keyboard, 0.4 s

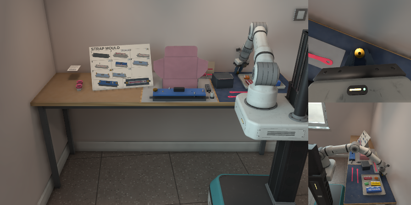R 627 823 2119, -15 94 31, 91 0 42, 29. Base. Camera 839, -1 45 89, 100 1 0

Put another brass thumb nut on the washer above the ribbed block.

> a16 r50 s20 e2 x11
